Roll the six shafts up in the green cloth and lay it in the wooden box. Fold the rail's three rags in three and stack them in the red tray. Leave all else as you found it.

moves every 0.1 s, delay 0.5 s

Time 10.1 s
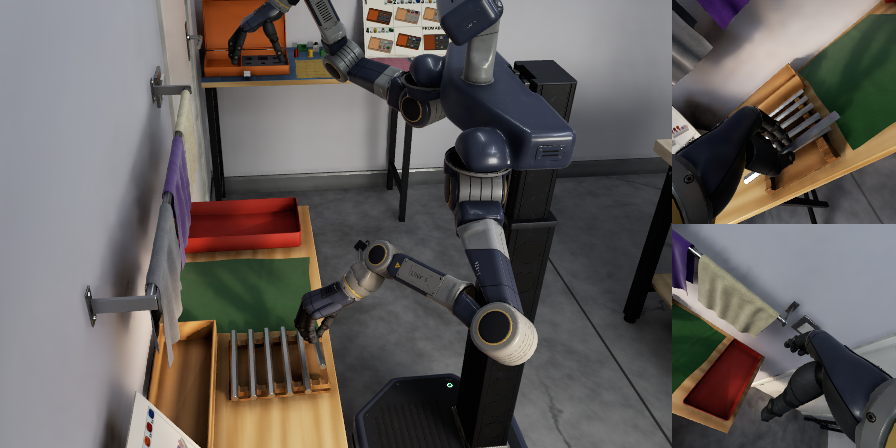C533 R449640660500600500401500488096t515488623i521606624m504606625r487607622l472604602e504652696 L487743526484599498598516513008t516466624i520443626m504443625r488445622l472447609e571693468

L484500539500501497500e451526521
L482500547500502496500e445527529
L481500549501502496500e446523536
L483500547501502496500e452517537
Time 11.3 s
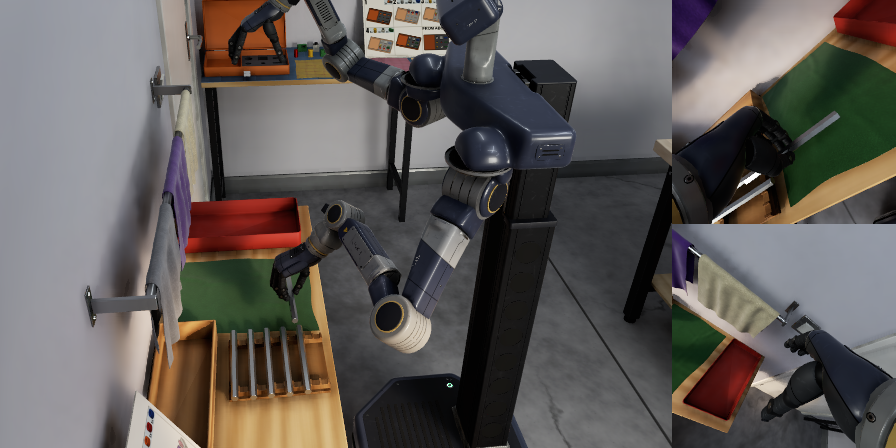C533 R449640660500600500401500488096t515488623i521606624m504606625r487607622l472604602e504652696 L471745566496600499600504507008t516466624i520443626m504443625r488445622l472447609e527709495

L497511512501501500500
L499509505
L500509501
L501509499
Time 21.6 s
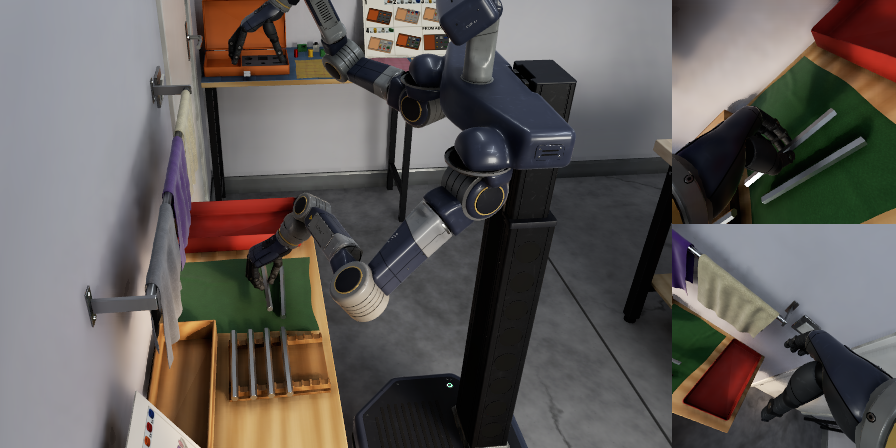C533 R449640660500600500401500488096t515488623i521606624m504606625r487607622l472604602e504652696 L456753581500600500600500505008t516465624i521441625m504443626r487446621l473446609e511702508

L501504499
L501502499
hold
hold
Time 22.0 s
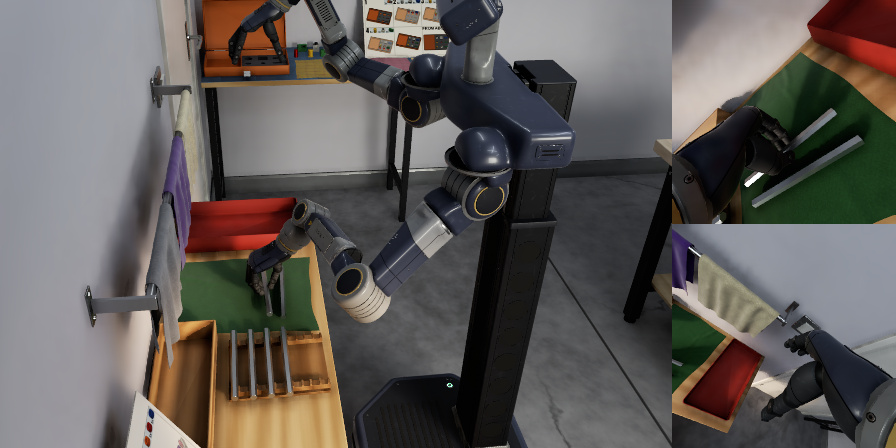C533 R449640660500600500401500488096t515488623i521606624m504606625r487607622l472604602e504652696 L456757582500600500600500504008t516465624i521441625m504443626r487446621l473446609e512704509

L501499499500502500500t496481493
L501499499500503500500
L501499499500503500500
L501499499500502500500
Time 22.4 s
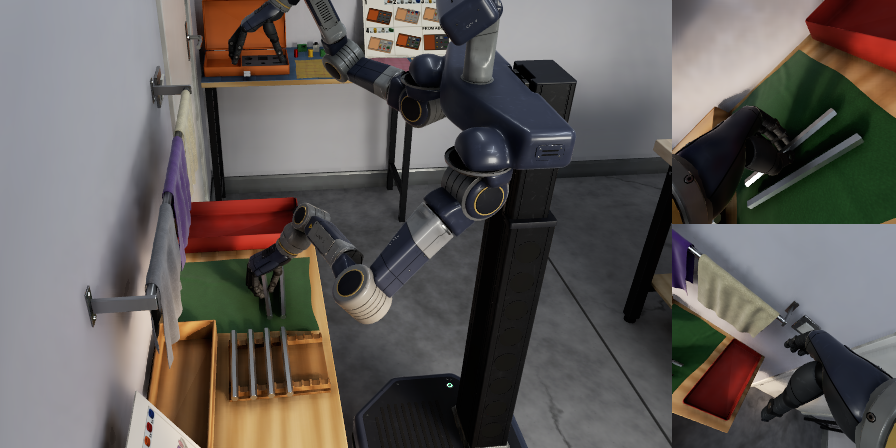C533 R449640660500600500401500488096t515488623i521606624m504606625r487607622l472604602e504652696 L456759582500600500600500505008t516465624i521441625m504443626r487446621l473446609e512705509

hold
hold
Lt498490497i500505498m500504498r500501500
L501500499t501500500i500500501m500501500r500501500
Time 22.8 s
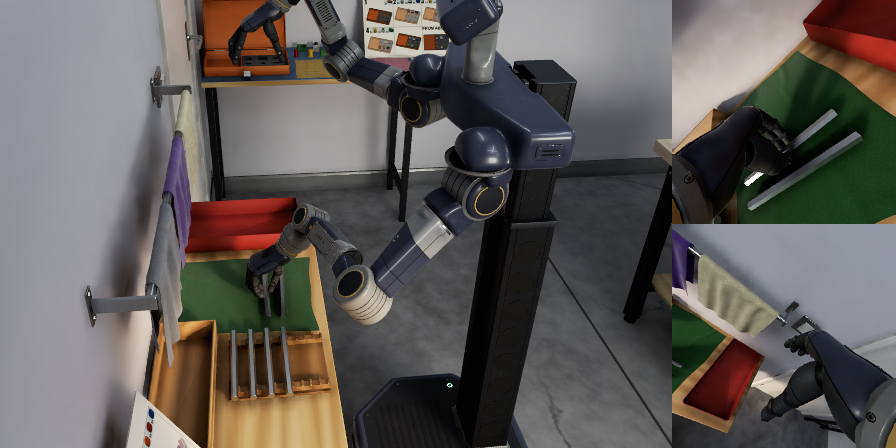C533 R449640660500600500401500488096t515488623i521606624m504606625r487607622l472604602e504652696 L456759582500600500600500501008t515465624i521441625m504443626r487445622l473446609e512704508

Lt500501500i500498500m500498500r500499500l500498500
Lt500502500i500497500m500497500r500497500l500497500
L501500500t499503500i500496500m500496500r500495500l500495500
Lt499507500i500492500m500491500r500492499l500492500
Li500494500r500492500l500488500
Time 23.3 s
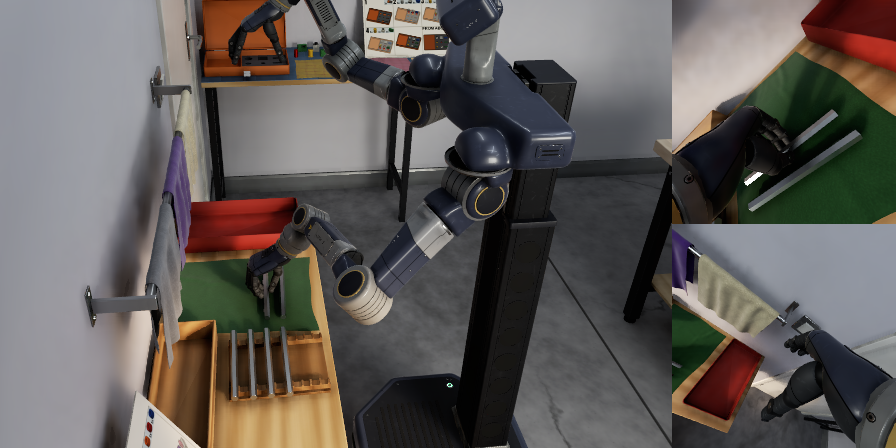C533 R449640660500600500401500488096t515488623i521606624m504606625r487607622l472604602e504652696 L456759582500600500600500500010t515466625i521441625m503442626r487445622l473446609e512704508

L501499499i500497500r500492500
Lt500501499l500494500
Lm501500499
L501499499500500499500
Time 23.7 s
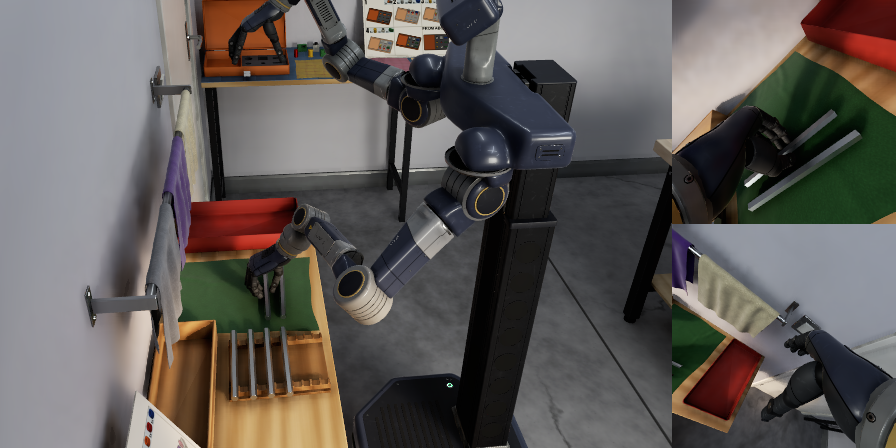C533 R449640660500600500401500488096t515488623i521606624m504606625r487607622l472604602e504652696 L456759582500600500600500500019t515470625i521436625m503437626r487440621l473440609e512704508

L500499499500499496500
L499498500500497492500e492493506
L499497501500496489500
L500497500500496488500
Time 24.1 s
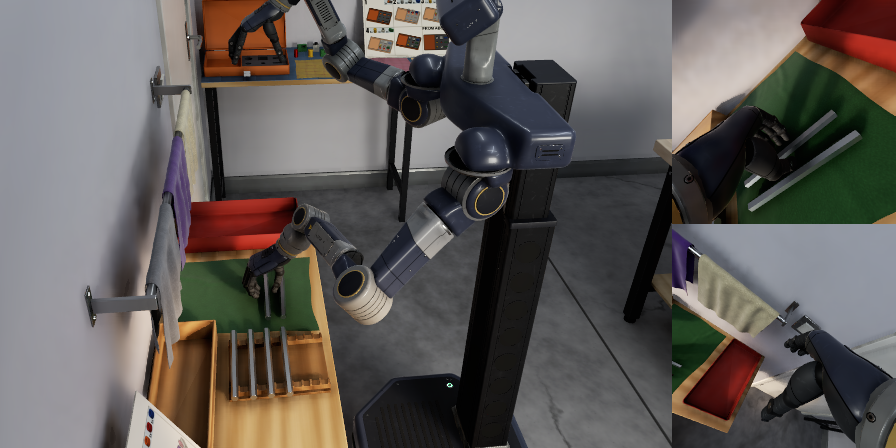C533 R449640660500600500401500488096t515488623i521606624m504606625r487607622l472604602e504652696 L456759582500600500600500500027t515474624i521433625m504432626r487432621l472431609e512704508

L500497500501496488500
L501497500501497489500
L502498500500498490500
L503498501500499492500
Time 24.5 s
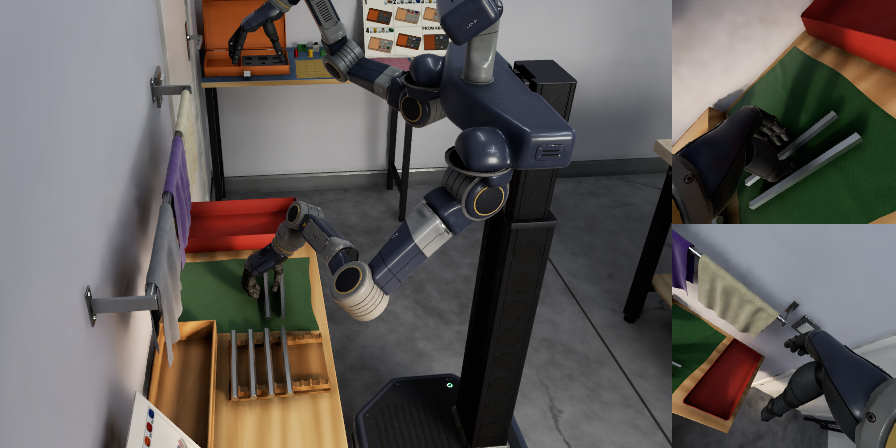C533 R449640660500600500401500488096t515488623i521606624m504606625r487607622l472604602e504652696 L456758582511599500599489504027t515474624i521433625m504432625r487432621l472430609e510702510

L505498501501499494500
L507499500501499496500
L507499500
L508499500e499498499
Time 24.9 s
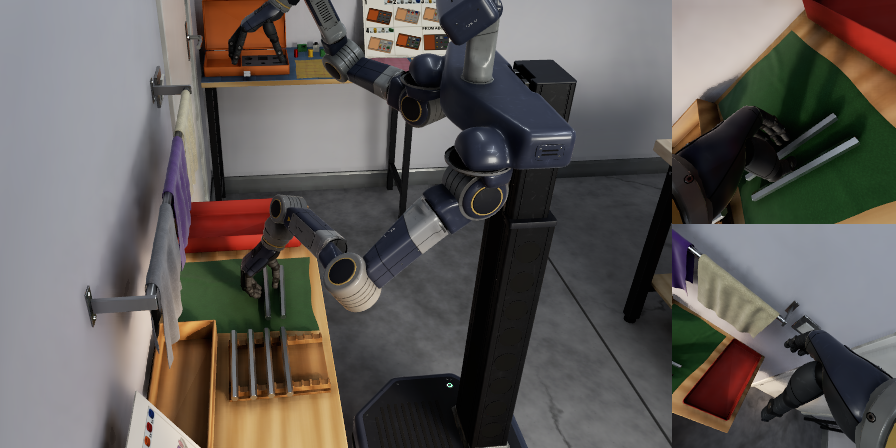C533 R449640660500600500401500488096t515488623i521606624m504606625r487607622l472604602e504652696 L457757582528596502596472508027t515474624i521433625m504432625r487432621l472430609e507700514

L509500500
L508500500
L508500500
L507499500
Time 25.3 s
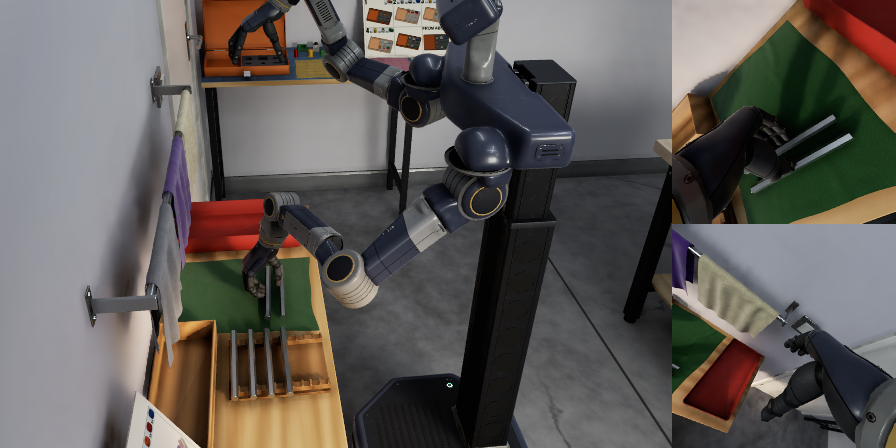C533 R449640660500600500401500488096t515488623i521606624m504606625r487607622l472604602e504652696 L459757583534594503594466509027t515474624i521432625m504432625r487432621l472430609e506700515

L505499500m499501501
L504499500
hold
L501500499
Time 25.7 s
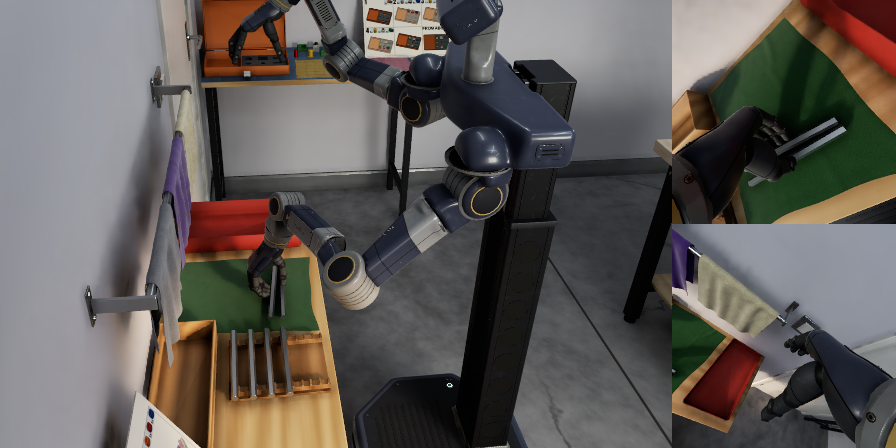C533 R449640660500600500401500488096t515488623i521606624m504606625r487607622l472604602e504652696 L462757583534594503594466509027t515474624i521432625m504432625r487432621l472430609e507700514

Lm501500499
hold
L501498499
L501493499500500502500
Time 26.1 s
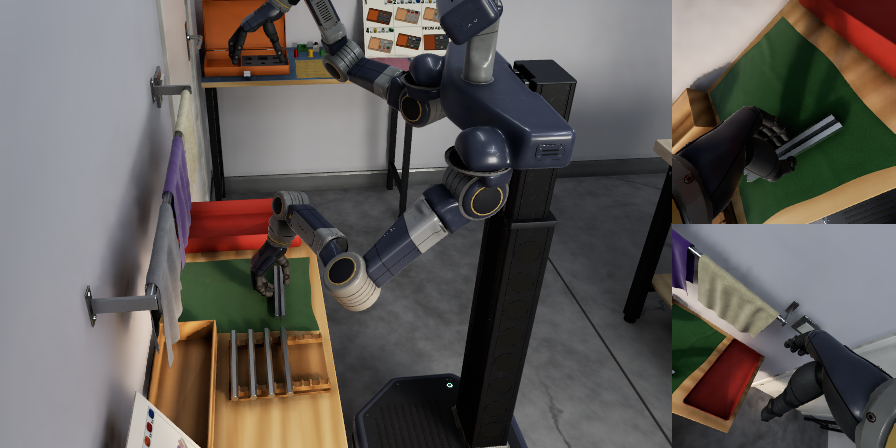C533 R449640660500600500401500488096t515488623i521606624m504606625r487607622l472604602e504652696 L463757584534594503594466509026t515474624i521432625m503433626r487432621l472430609e507701514

L501488498500499503500
L501484498499499505500
L501483496499499506500
L503484490500499507500
L504485481500500507500e506497481
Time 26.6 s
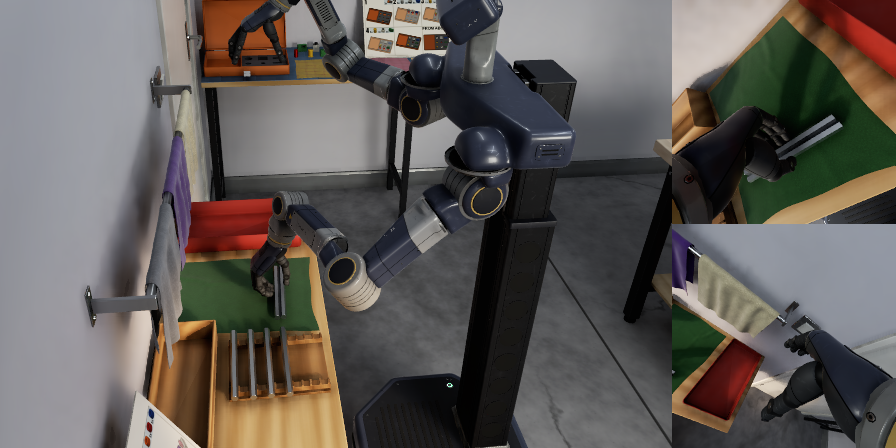C533 R449640660500600500401500488096t515488623i521606624m504606625r487607622l472604602e504652696 L463756584533594503594467509026t515474624i521432625m504433625r487432621l472430609e507701513

L506486473499500508500e510498474
L507487467499500508500e516500470
L508490464499500508500e522502467
L508494462499500509500e527502466
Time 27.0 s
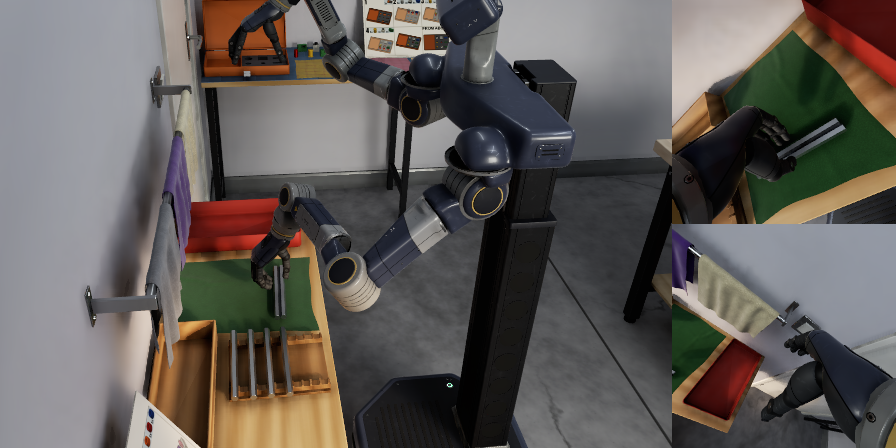C533 R449640660500600500401500488096t515488623i521606624m504606625r487607622l472604602e504652696 L463749581524597503596475511026t515474624i521432625m504433625r487432621l472430609e508700510

L508498460499500510500e531502466
L509499458499500510500e536501466
L509500455499499510500e543500465
L509501453498499511500e547497467
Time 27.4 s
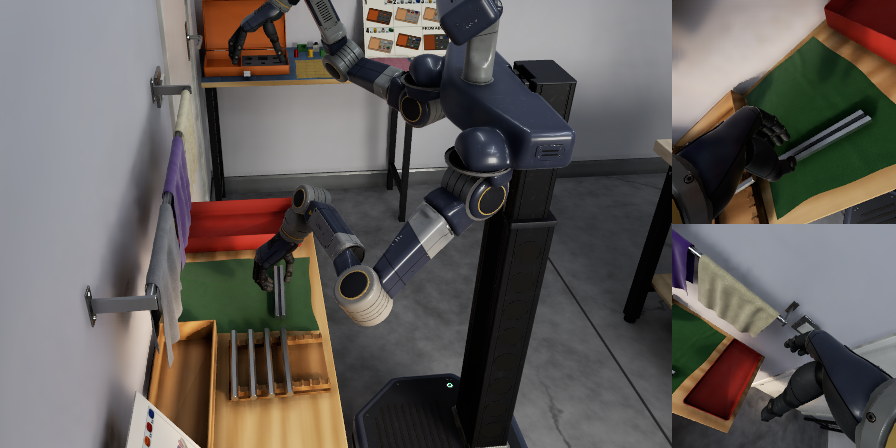C533 R449640660500600500401500488096t515488623i521606624m504606625r487607622l472604602e504652696 L465744568512599501599488511026t515474624i521432625m504433625r487432621l472430609e515699497

L510501453498499510500e550494470
L509501456499499509500e548490474
L507501460499499507500
L506503465499499505500
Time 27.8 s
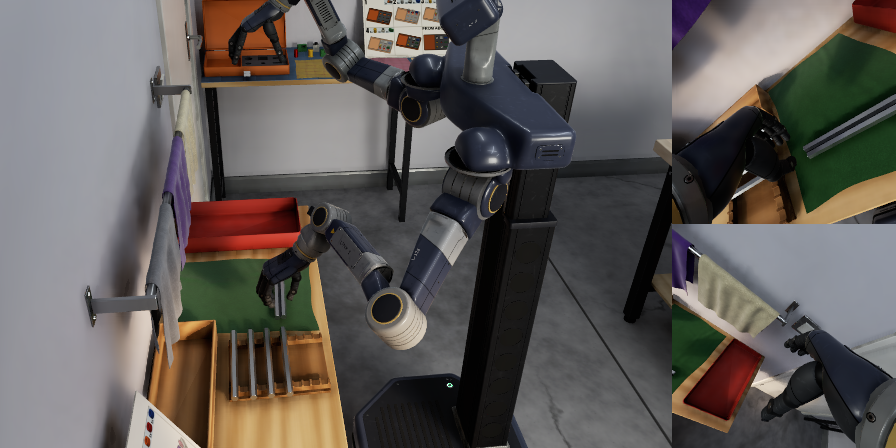C533 R449640660500600500401500488096t515488623i521606624m504606625r487607622l472604602e504652696 L468743550497600500599503512026t515474624i521432625m504433625r487432621l472430609e532700482

L504506470500499503500
L504510475500500502500
L503512480
L502513487
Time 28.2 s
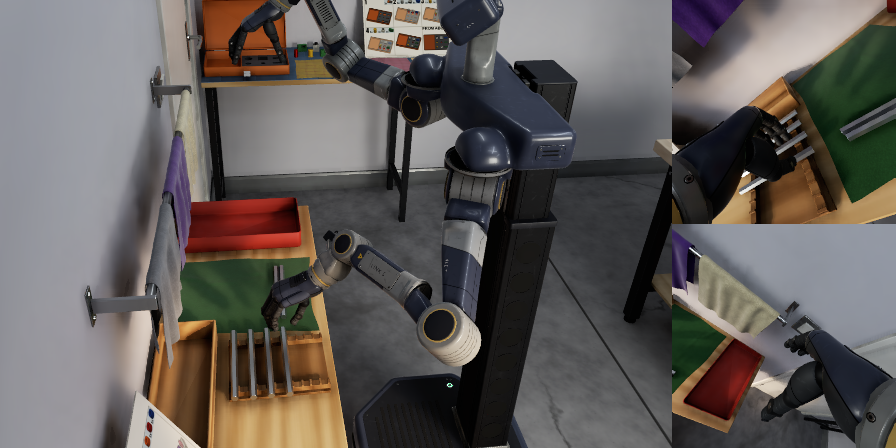C533 R450640660500600500401500488096t515488623i521606624m504606625r487607622l472604602e504652696 L472744531483598497598517513026t515474624i521432625m504433625r487432621l472430609e553696471

L501512494
L501510499e500503502
L501510500e499503502
L501508500
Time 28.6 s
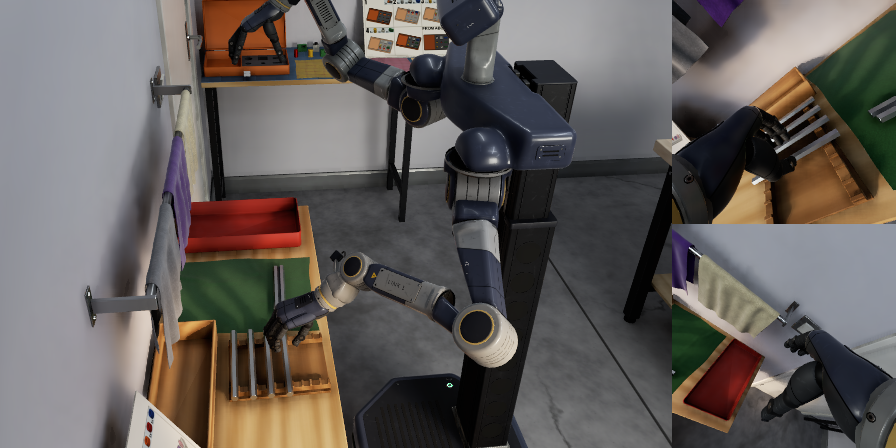C533 R449640660500600500401500488096t515488623i521606624m504606625r487607622l472604602e504652696 L473748520479598497597521513026t515474624i521432625m504433625r487432621l472430609e565694468

L501506500
L501503500
L501501500
hold
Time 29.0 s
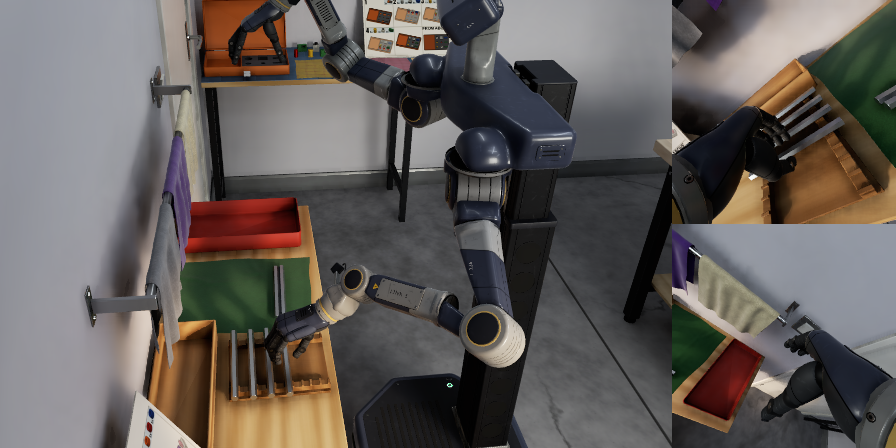C533 R449640660500600500401500488096t515488623i521606624m504606625r487607622l472604602e504652696 L473753518479598497597521513026t515474624i521432625m504433625r487432621l472430609e566695469

hold
L500499500t500499500i500503500m500502500r500502500l500503500
L499499500t500496501i500505500m500504501r500505500l500505500
Li500505500l500506500
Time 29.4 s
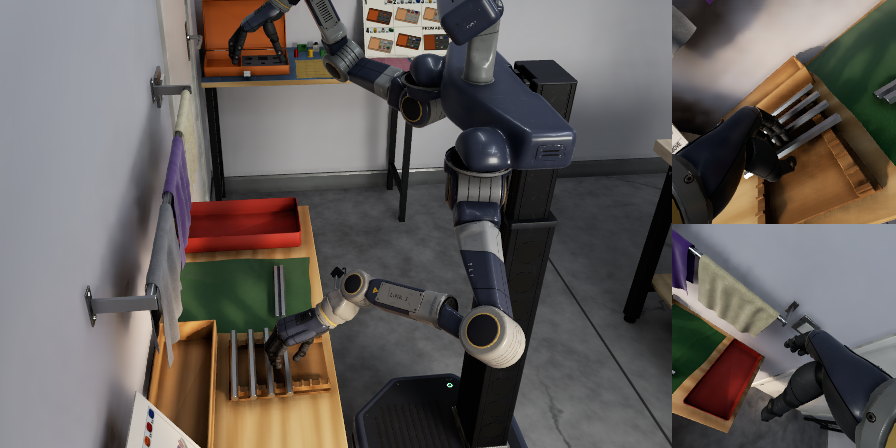C533 R449640660500600500401500488096t515488623i521606624m504606625r487607622l472604602e504652696 L473755518479598497597521513026t515474624i521432625m504433625r487432621l472430609e567696470

Lt500496500i500505500m500505500r500505500l500506500
Lt500494500i500505500m500506500r500505500l500506500
Lt500494500i500505500m500506500r500505500l500506500
Lt500495500i500506500m500505500r500505500l500506500
Lt500496498i500503499m500502499r500506500
Lt501488496i500506498m500503498
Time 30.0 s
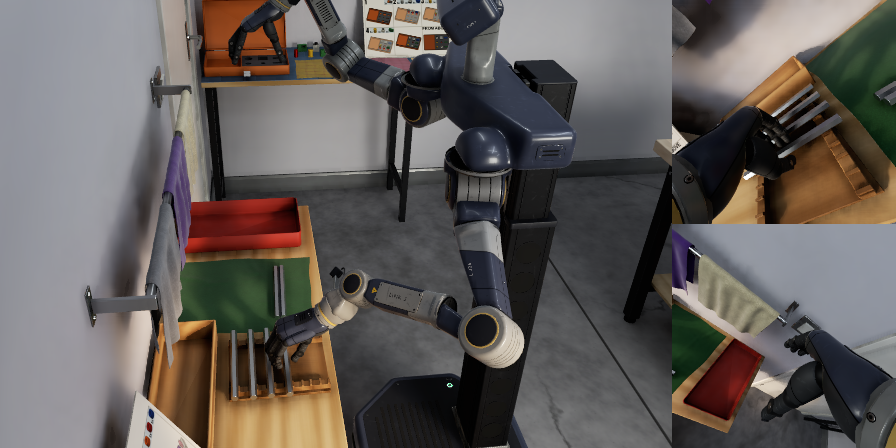C533 R449640660500600500401500488096t515488623i521606624m504606625r487607622l472604602e504652696 L473755518480598497597521513019t515471625i521437625m504437626r487437621l472436610e566696470

Lt502480493i500509496m500505497r501502499
Lt502478492i500510496r501504499
L501498500t502478492i499510496m500506498l500501500
L501494500r500503499
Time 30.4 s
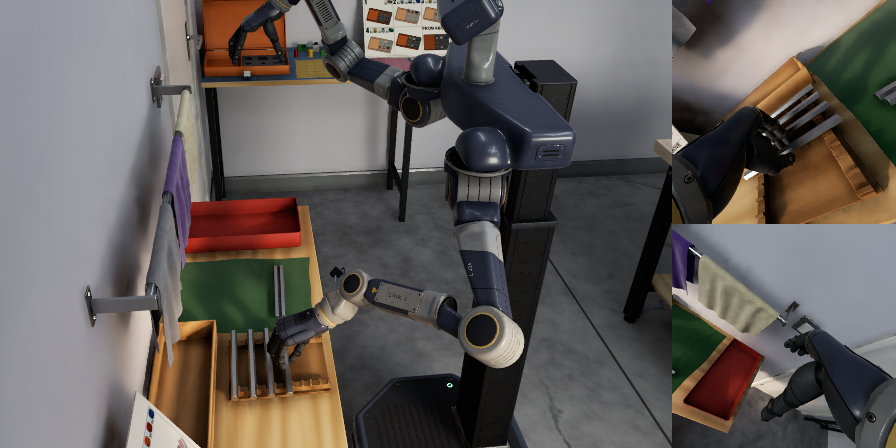C533 R450640660500600500401500488096t515488623i521606624m504606625r487607622l472604602e504652696 L473754518479598497597521513011t515468625i521442626m504442626r487443622l472444610e566696470

L501491500i499511496r500505498
L500488501
L498484505500500499500
L496482511500500498500
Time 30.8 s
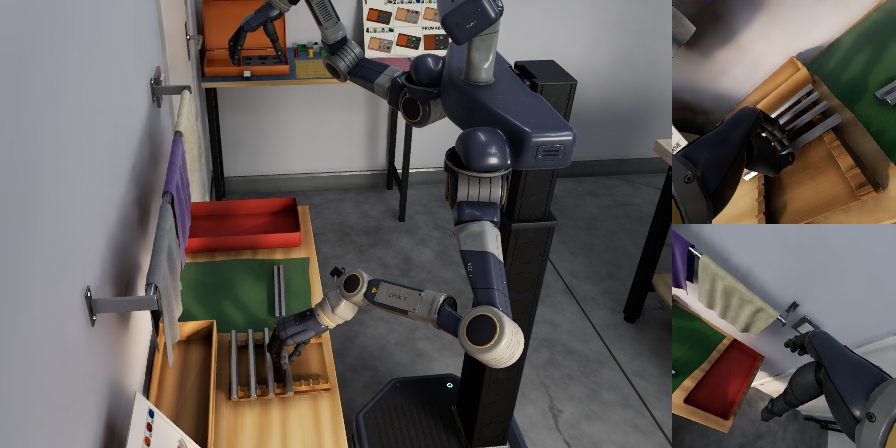C533 R450640660500600500401500488096t515488623i521606624m504606625r487607622l472604602e504652696 L473755518480598497597521513009t515466624i521443625m504442625r488444622l472445610e566696470

L493483518501501497500e471495501
L491486524501501496500e465497504
L489492530500502496500e461503510
L488497534500502497500e460508515
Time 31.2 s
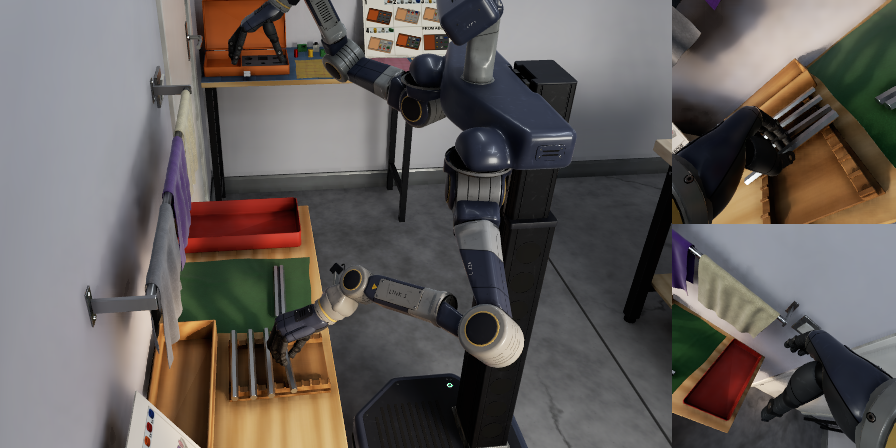C533 R449640660500600500401500488096t515488623i521606624m504606625r487607622l472604602e504652696 L472751518480598497597521513009t516466624i521442626m504443626r487446622l472446610e564694468

L488499540500502497500t500480492i499512495e457510521
L487499545500502497500e454509526
L486499546500502497500e454507530
L486499546501502497500e458505533
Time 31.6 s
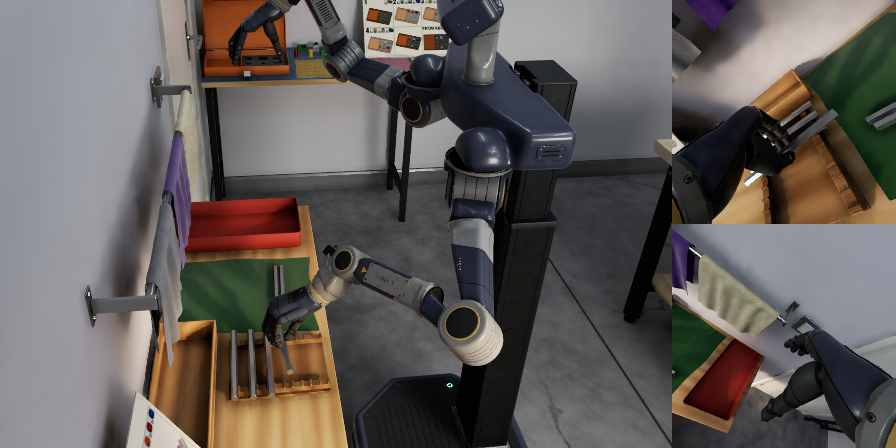C533 R449640660500600500401500488096t515488623i521606624m504606625r487607622l472604602e504652696 L469744527485599498598515512008t516465624i521442626m504443626r487446622l472446610e550693470

L488499543501502497500t499481493i500513495e464502532
L491500538500502497500e469500530
L492501533500502498500e475500527
L493503529501502499500e481501525
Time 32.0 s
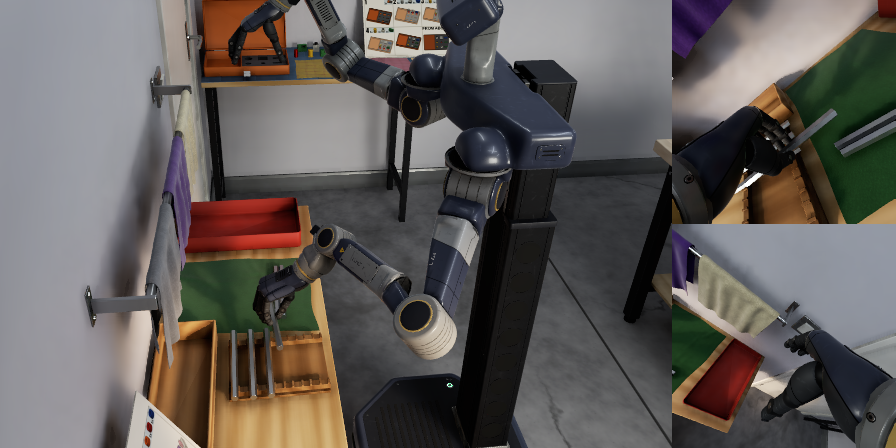C533 R449640660500600500401500488096t515488623i521606624m504606625r487607622l472604602e504652696 L463744545490599498599510509008t516465624i520441626m504443626r487446622l472446610e531697481

L494506527501502499500e484501523
L495509526500502498500
L495511523500502498500
L496512520
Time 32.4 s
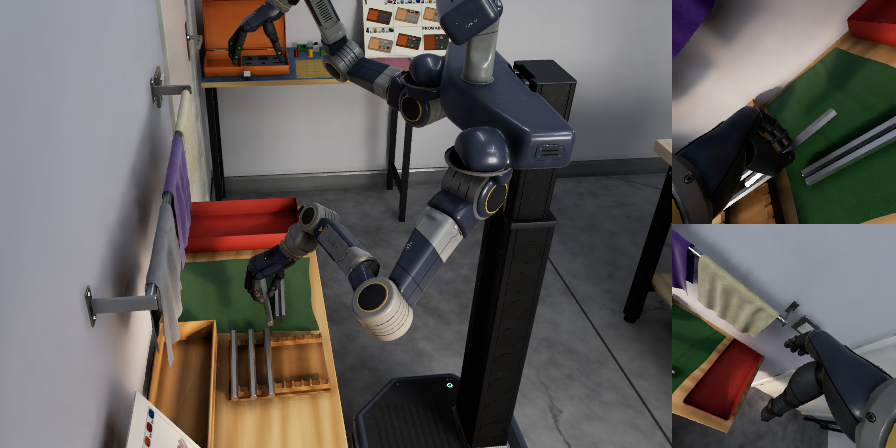C533 R449640660500600500401500488096t515488623i521606624m504606625r487607622l472604602e504652696 L457744563495600499600505506008t516465624i521441625m504443626r487446622l472446610e516697494

L498512514500501500500
L499511508500501500500
L500510503t498481493
L501510501
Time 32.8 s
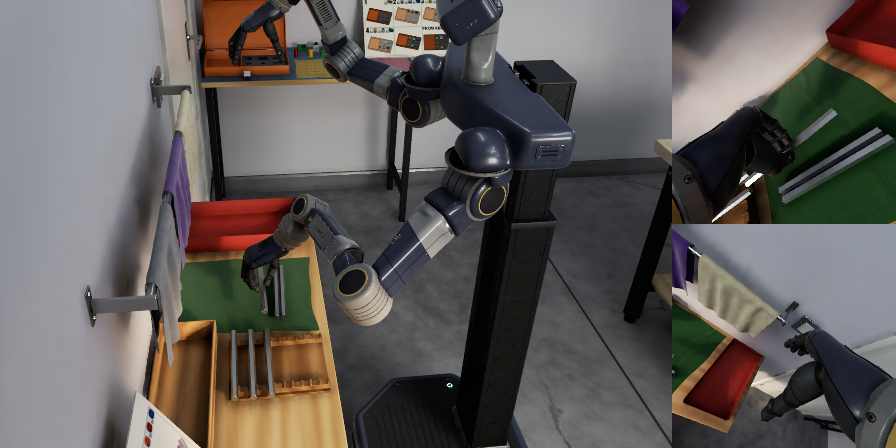C533 R449640660500600500401500488096t515488623i521606624m504606625r487607622l472604602e504652696 L454748575499600499600502503008t516465624i521441625m504443626r487446622l472446610e510698503

L501510499501500500500
L501509499e500500501
L501506499e499499501
L501504499
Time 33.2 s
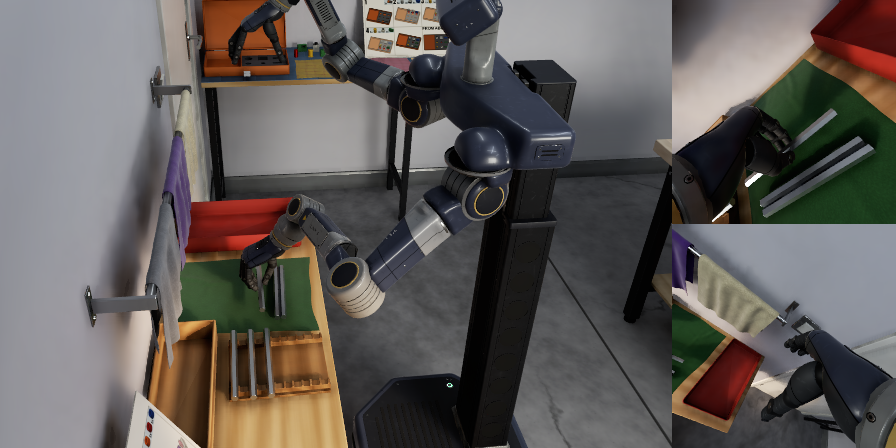C533 R449640660500600500401500488096t515488623i521606624m504606625r487607622l472604602e504652696 L453753581500600499600500502008t516465624i521441625m504443626r487446622l472446610e509700508

hold
hold
hold
Lt499490497i500506498m500503499r500502499
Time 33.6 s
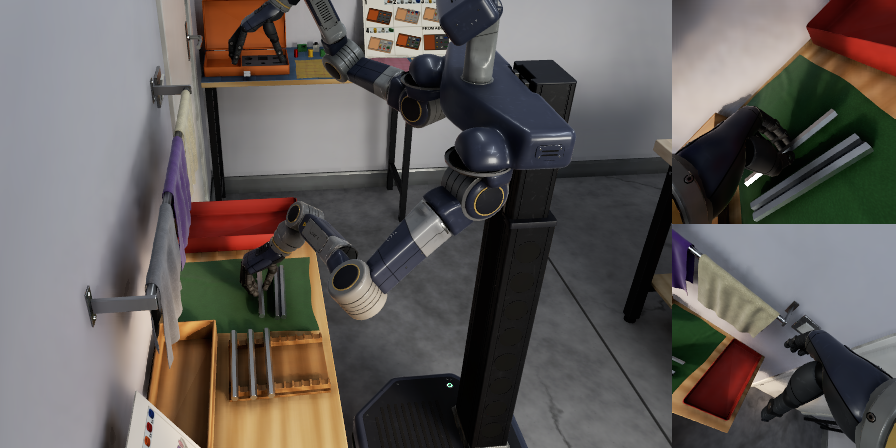C533 R449640660500600500401500488096t515488623i521606624m504606625r487607622l472604602e504652696 L453758581500600500600500502008t515465624i521442625m504443626r487446622l472446610e509701508

Lt501500500i500501500m500501500r500501500
Lt500501500i500498500m500498500r500498500l500498500
Lt500502500i500497500m500497500r500497500l500497500
Lt499503500i500496500m500496500r500495500l500495500
Lt499507500i500493500m500491500r501492499l500493500
Lt499505500r501492500l500489500
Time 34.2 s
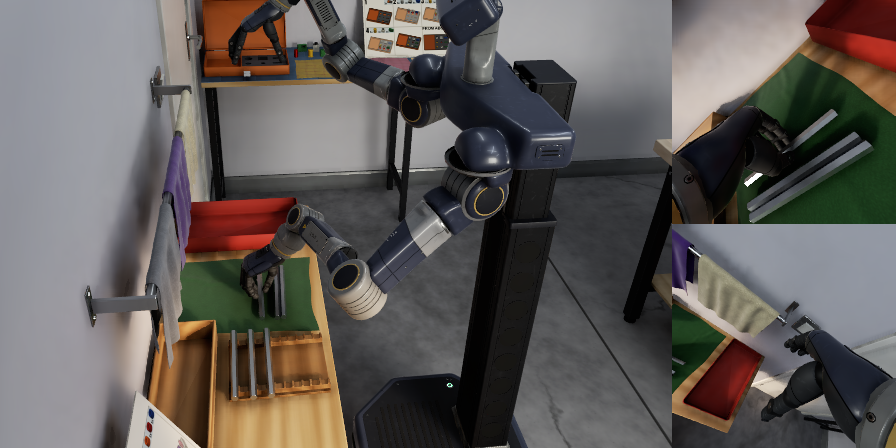C533 R449640660500600500401500488096t515488623i521606624m504606625r487607622l472604602e504652696 L453759581500600500600500502009t515466624i521441625m504443626r487446622l472446610e510701508

Lr500492500l500490500
hold
hold
L501500499500499498500r500499500
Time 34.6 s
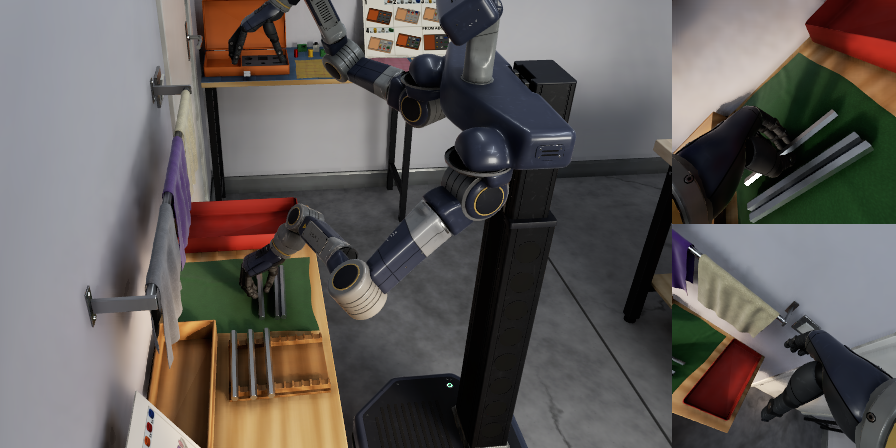C533 R449640660500600500401500488096t515488623i521606624m504606625r487607622l472604602e504652696 L453759581500600500600500502017t516470625i521437626m504439626r487442622l472442610e510701508

L500499500500499496500
L499498500500498493500
L499497500500497489500
L499496500500497487500
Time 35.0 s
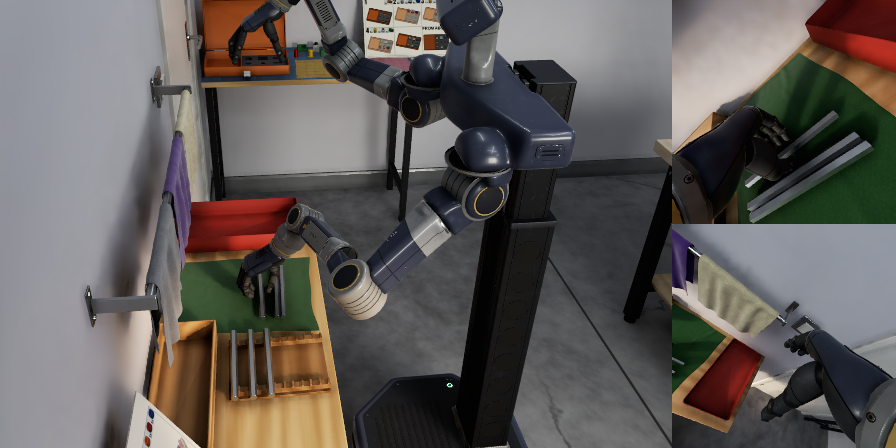C533 R449640660500600500401500488096t515488623i521606624m504606625r487607622l472604602e504652696 L453759581500600500600500502026t515474625i521433626m504432626r487433621l472431610e510701508

L500497500500497488500
L501498500501497489500
L502497500501498490500
L503498500501499492500
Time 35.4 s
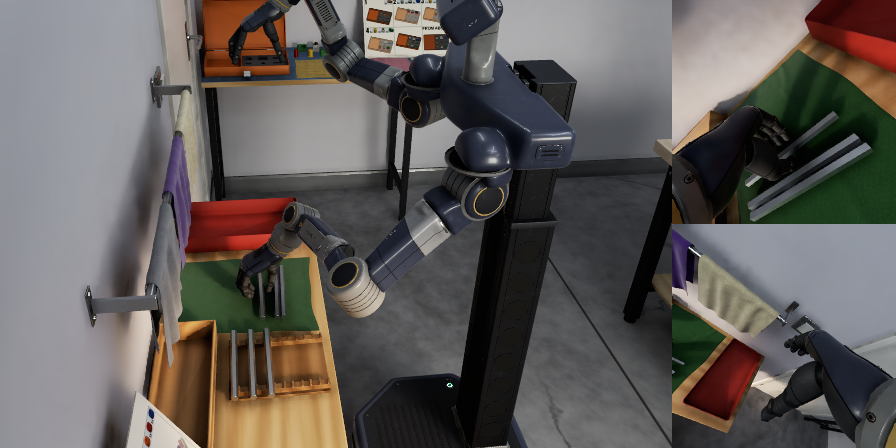C533 R449640660500600500401500488096t515488623i521606624m504606625r487607622l472604602e504652696 L453758581508600500600492504027t515474625i521432626m504432626r487432621l472431610e508700511

L505499501501499494500
L506499501500499496500
L507499500e498497500
L508499500
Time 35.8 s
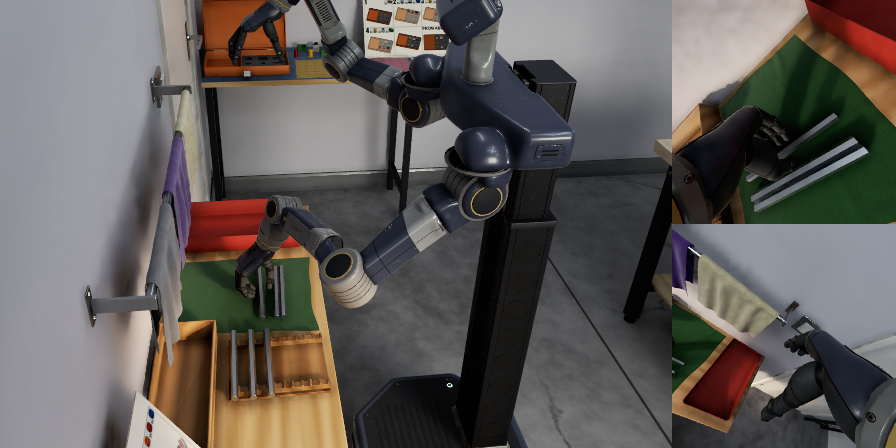C533 R449640660500600500401500488096t515488623i521606624m504606625r487607622l472604602e504652696 L453757582526596502596474508027t515474625i521432626m504432626r487432621l472431610e505698514

L509499500
L509499500
L508500500
L507500500
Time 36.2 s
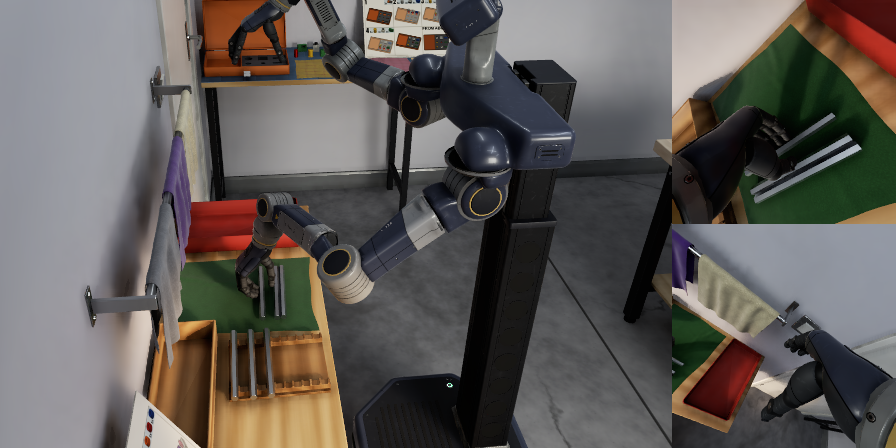C533 R449640660500600500401500488096t515488623i521606624m504606625r487607622l472604602e504652696 L455757583534594503593466509027t515474625i521432626m504432626r487432621l472431610e504697515

L506500500
Lm500501500
hold
hold
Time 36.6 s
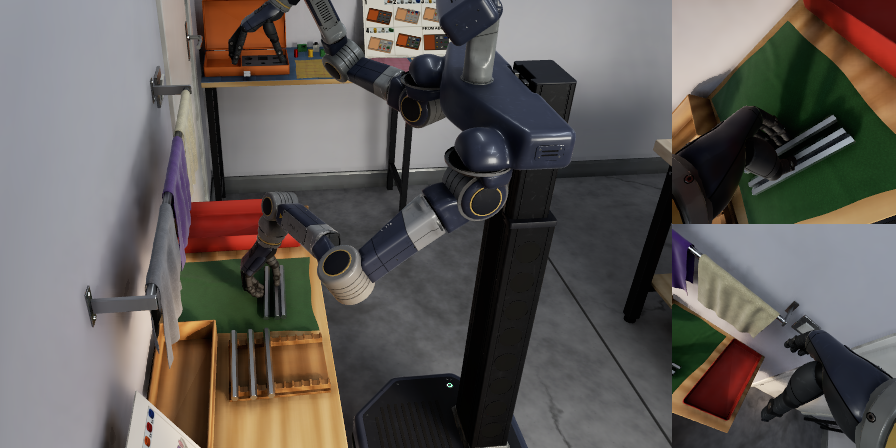C533 R449640660500600500401500488096t515488623i521606624m504606625r487607622l472604602e504652696 L458757583534594503594466509027t515474625i521432626m504432626r487432621l472431610e505698514

L501494499500500501500m500500499
L501489498500499503500
L501485498500499505500
L501483497500499506500
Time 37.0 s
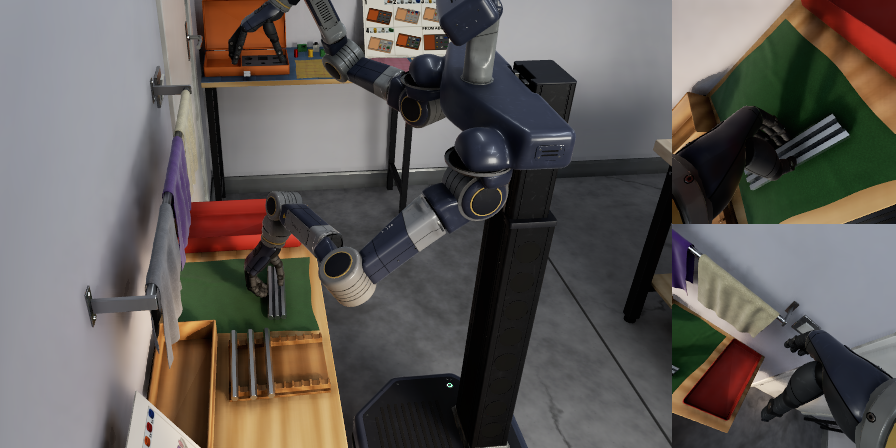C533 R449640660500600500401500488096t515488623i521606624m504606625r487607622l472604602e504652696 L460757583534594503594466509027t515474625i521432626m504432626r487432621l472431610e505698514

L502483491500499506500
L502485484499500507500e504495484
L503486475499500508500e508495476
L504486468499500508500
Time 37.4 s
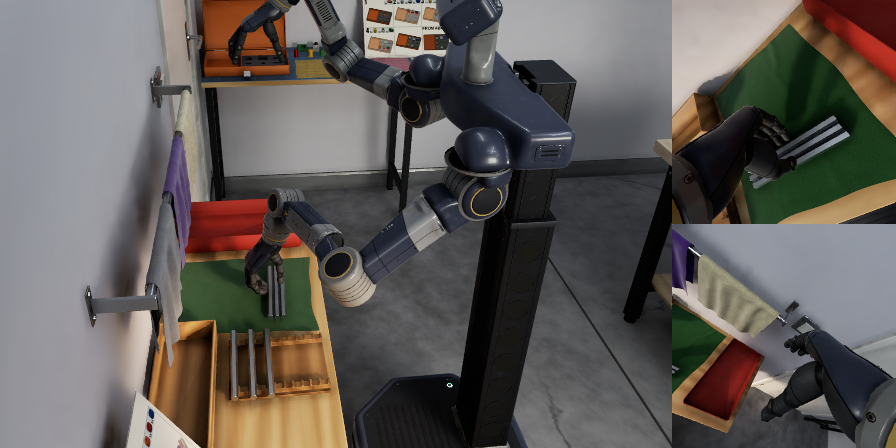C533 R449640660500600500401500488096t515488623i521606624m504606625r487607622l472604602e504652696 L460753583530595503595470510027t515474625i521432626m504433625r487432621l472431610e505697513

L505489464499500508500
L505493462499500509500
L504497460499500510500e527501466
L504499459499500510500e531500466
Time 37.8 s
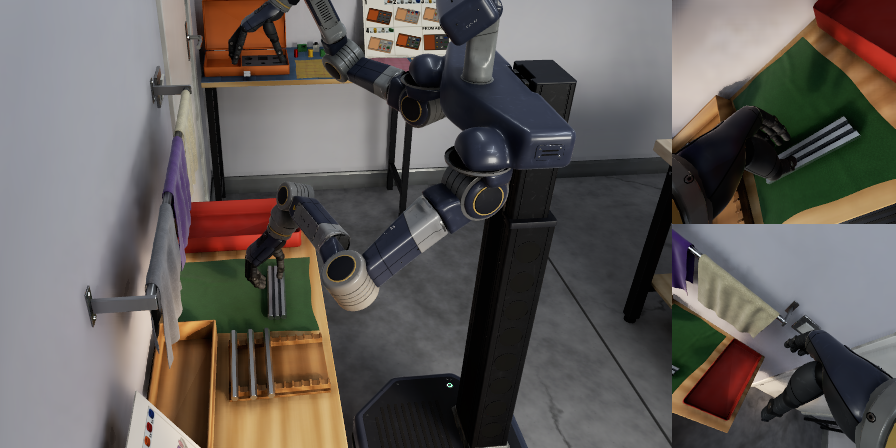C533 R449640660500600500401500488096t515488623i521606624m504606625r487607622l472604602e504652696 L460746577519598502597480511027t515474625i521432626m504432625r487432621l472431610e507696505

L504500456499499510500e537501467
L504500453499499511500e542500468
L504501452499499510500e544498470
L504501453499499509500e545497474
